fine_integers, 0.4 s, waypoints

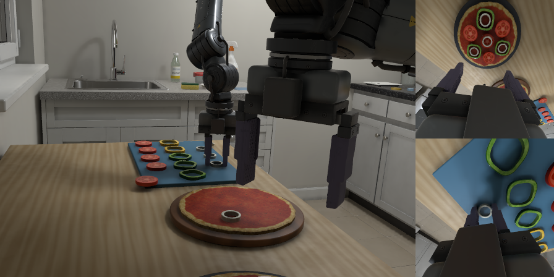R 226 -300 885, 0 0 -100, 94 -35 0, 33. L 333 279 1034, 0 0 -100, 64 -77 0, 94. Base. Camera 543 667 1180, -28 -93 -23, -96 28 4
22576,-29976,88458,-25778,-17944,-29,3253,33294,27929,103355,29560,10609,30,9400,0,0,0

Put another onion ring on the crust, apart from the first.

22397,-26988,92053,-25838,-17901,-57,2847,33294,27925,103361,29608,10595,42,9400,5,-45,-1
